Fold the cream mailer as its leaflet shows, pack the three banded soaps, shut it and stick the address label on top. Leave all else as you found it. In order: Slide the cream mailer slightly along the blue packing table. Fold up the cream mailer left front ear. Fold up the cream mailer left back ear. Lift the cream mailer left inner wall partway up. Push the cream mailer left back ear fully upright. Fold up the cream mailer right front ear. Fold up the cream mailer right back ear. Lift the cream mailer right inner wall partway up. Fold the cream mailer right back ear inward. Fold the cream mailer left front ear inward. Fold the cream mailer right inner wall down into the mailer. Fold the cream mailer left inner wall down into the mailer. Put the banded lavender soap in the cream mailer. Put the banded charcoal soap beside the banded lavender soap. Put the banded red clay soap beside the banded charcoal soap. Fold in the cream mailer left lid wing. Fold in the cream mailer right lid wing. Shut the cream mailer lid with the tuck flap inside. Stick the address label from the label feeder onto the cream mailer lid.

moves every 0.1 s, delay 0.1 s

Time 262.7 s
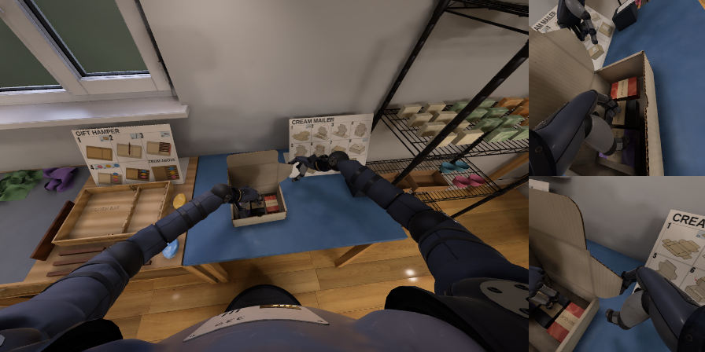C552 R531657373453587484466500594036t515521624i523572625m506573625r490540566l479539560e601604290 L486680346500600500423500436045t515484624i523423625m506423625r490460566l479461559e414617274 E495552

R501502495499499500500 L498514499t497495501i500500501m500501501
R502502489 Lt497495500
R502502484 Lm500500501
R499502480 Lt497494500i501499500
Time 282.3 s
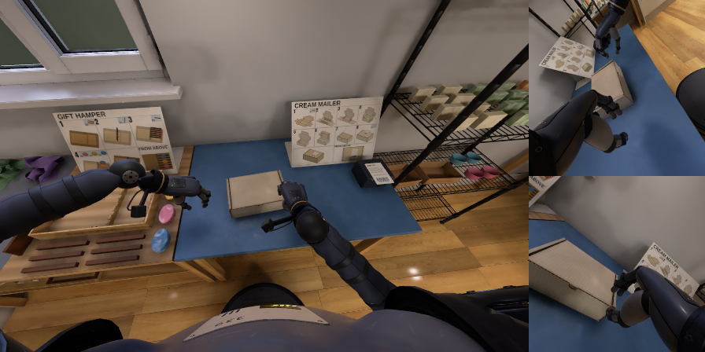C552 R525638332494592538484462591029t515524624i523568625m506568625r490541567l479539560e595626241 L443635322500600500406500466033t515478624i524429625m506429625r490460566l478461559e369568259 E495552

R567499507510501501500t500503500i500498500m500498500r500500499l500500499
R567499507509501501500t500499500i500501500m500501500l500500501
R568500507509501501500t500496501r500500501l500500501
R568500507510501501500r500500501
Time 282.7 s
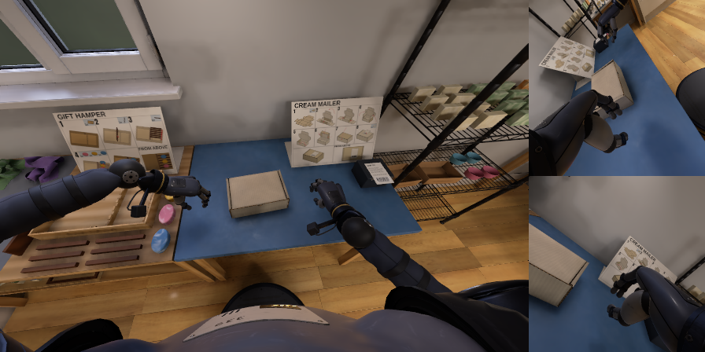C552 R554637335493586550487449585024t515528624i523566625m506566625r490540565l479539559e616609228 L443635322500600500406500466033t515478624i524429625m506429625r490460566l478461559e369568259 E495552

R567500507510502501500
R567500507510502501500
R567499508510502501500
R568499508510501501500
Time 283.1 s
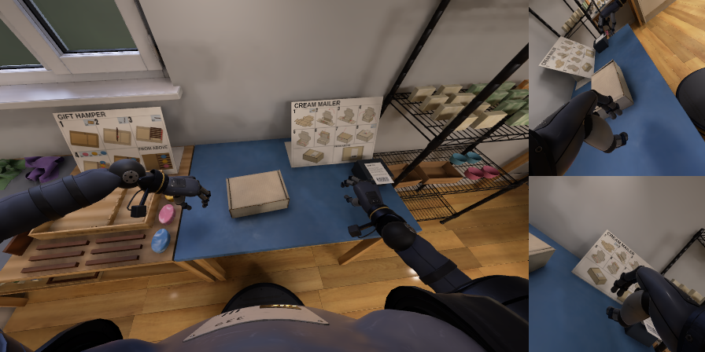C552 R579637339492579561489439578027t515526624i523567625m506568625r490540566l479539560e619603218 L443635322500600500406500466033t515478624i524429625m506429625r490460566l478461559e369568259 E495552

R568500507510501502500 L500500500
R568501507510502502500
R565503508511502501500
R556514510515501501500e475534521
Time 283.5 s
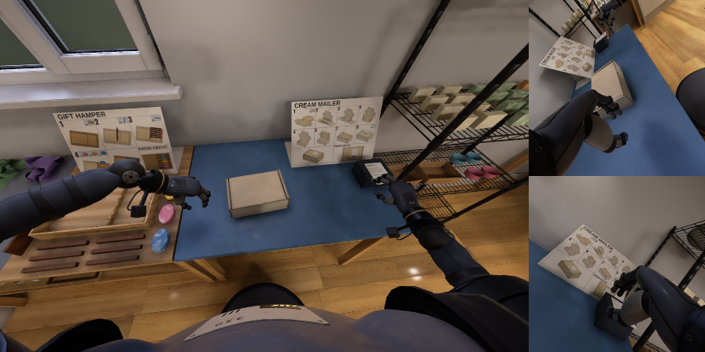C552 R612637343491568573492427568027t515526624i523567625m506568625r490540566l479539560e615606216 L443635322500600500406500466033t515478624i524429625m506429625r490460566l478461559e369568259 E495552

R543527511518501502500e465545533
R523534510517501502500e465541538
R509530508513501501500e473528534
R501517504507500501500
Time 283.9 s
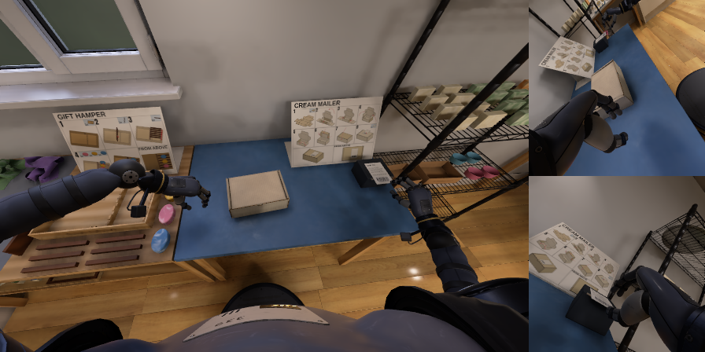C552 R627647347490549587495413548027t515526624i523567625m506568625r490540566l479539560e601622229 L443635322500600500406500466033t515478624i524429625m506429625r490460566l478461559e368568258 E495552

hold
R500500499
hold
hold
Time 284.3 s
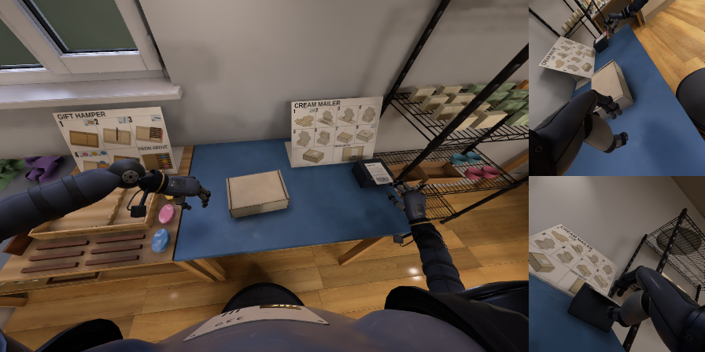C552 R627649348490545589495411545027t515526624i523567625m506568625r490540566l479539560e600623231 L443635322500600500406500466033t515478624i524429625m506429625r490460566l478461559e369568259 E495552

hold
hold
hold
R498499509501500499500t500501500
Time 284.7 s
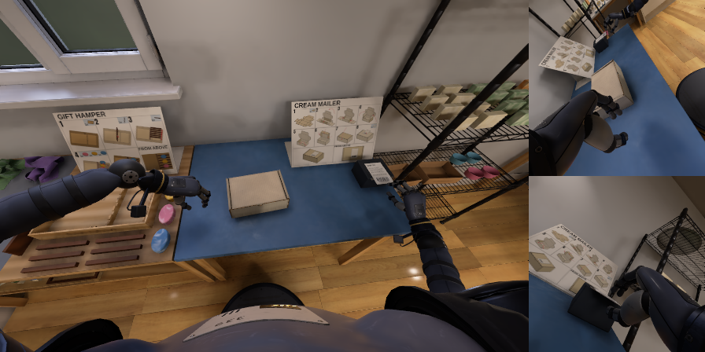C552 R627649348490545588495411545027t515526624i523567625m506568625r490540566l479539560e600623231 L443635322500600500406500466033t515478624i524429625m506429625r490460566l478461559e369568259 E495552

R496498519502500499500t500506499i500498500m500498500r500500499
R496499523t500503500i500497500m500497500r500499500
R497501520t500504499i500499500m500499500r500500499
R499501513t500499500i500499500m500499500r500500501
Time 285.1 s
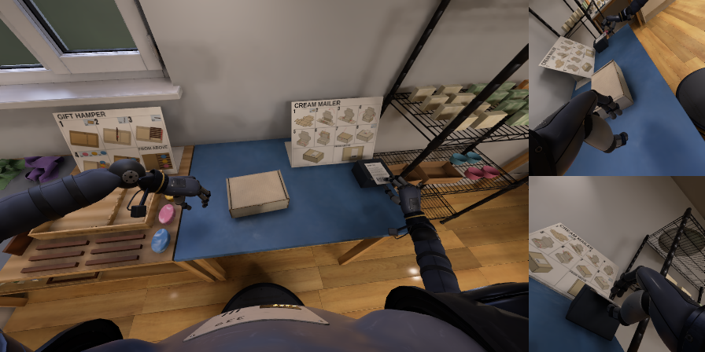C552 R626649356490544589494410544021t515530624i523565625m506566625r490540566l479539560e600624239 L443635322500600500406500466033t515478624i524429625m506429625r490460566l478461559e369568258 E495552

R500500507
R500500503m500499500
hold
hold
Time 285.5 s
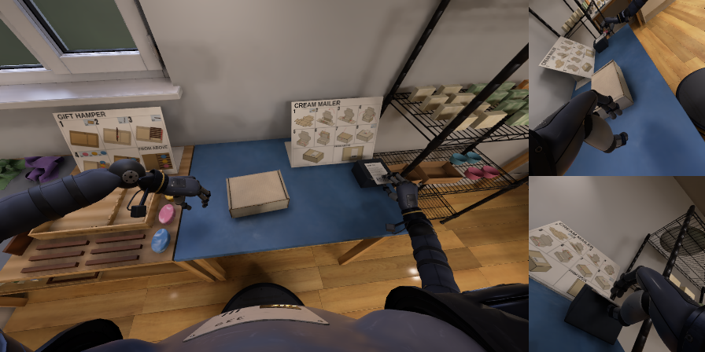C552 R626649358490544589494410544021t515529624i523565625m506565625r490540566l479539560e600624241 L443635322500600500406500466033t515478624i524429625m506429625r490460566l478461559e369568259 E495552

Rt500503500i500496500m500496500
Rt500504500i500495500
Rm500495500
Rt500503500i500495500m500495500
Rt500503500i500495500m500495500
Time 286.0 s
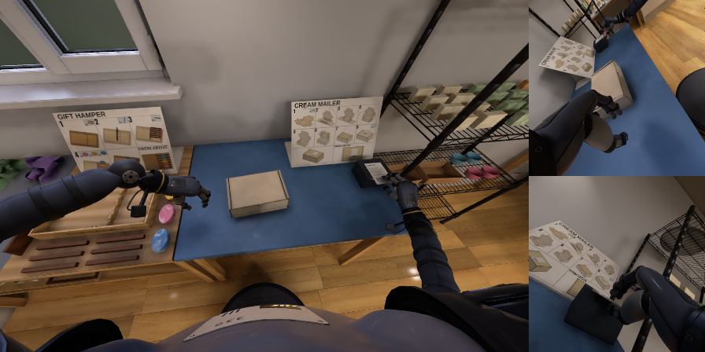C552 R626649358490544589494410544013t515532624i523560625m506560625r490540566l479539560e600624241 L443635322500600500406500466033t515478624i524429625m506429625r490460566l478461559e369568259 E495552

Rt500503500i500495500m500495500
Rt500503500i500495500m500495500
Rt500503500i500495500m500495500
Rt500504500i500495500m500496500
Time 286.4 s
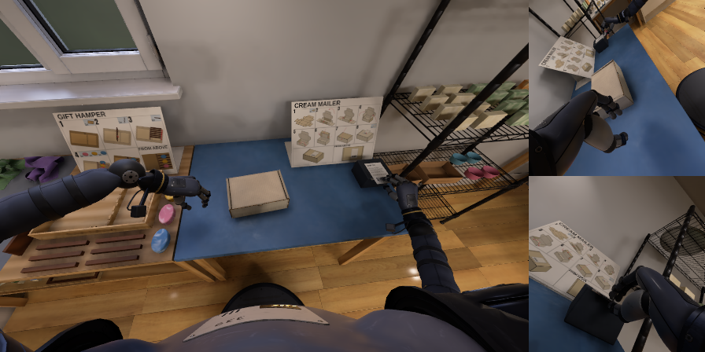C552 R626649358490544589494410544004t515536624i524554626m506554625r490540566l479539560e600624241 L443635322500600500406500466033t515478624i524429625m506429625r490460566l478461559e369568259 E495552

Rm500497500
Rt499500500m500499500
Rt500505498i499497498m500497498r500500499
Rt501509497i499495498m500496497r500500497l500500497
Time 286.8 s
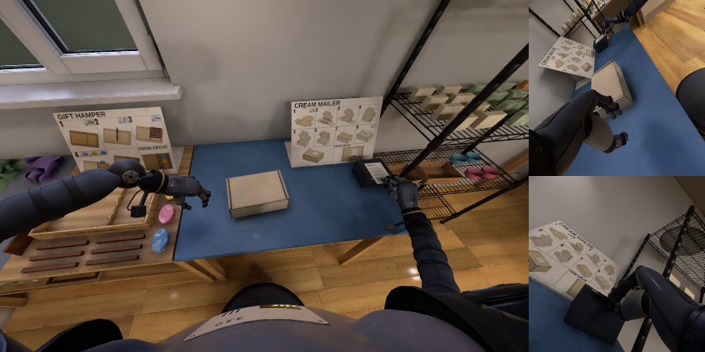C552 R626649358490544589495410544001t515536625i524552626m506552626r490540566l479539560e600624241 L443635322500600500406500466033t515478624i524429625m506429625r490460566l478461559e369568259 E495552

Rt501512496i499495498m500495497l501500497
Rr500500497
Ri498494498r500500497l501501498
Rm499495498r500500497l500500498
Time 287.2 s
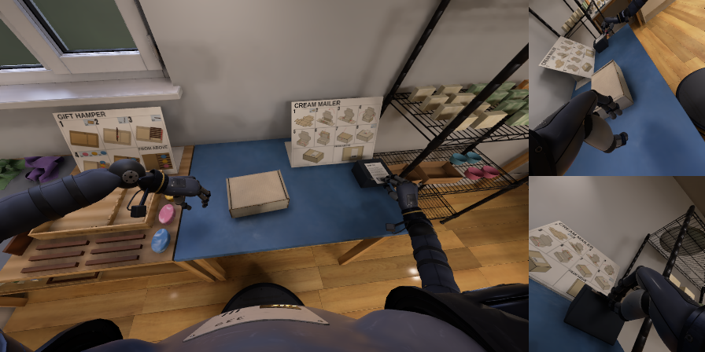C552 R626649358490544589495410544000t516538624i524551626m507552625r490540563l479539557e600624241 L443635322500600500406500466033t515478624i524429625m506429625r490460566l478461559e369568259 E495552

Rr500500497l500500498
Rr500500497l500500498
Rl500501498
Rr500501497l500501498e507495498
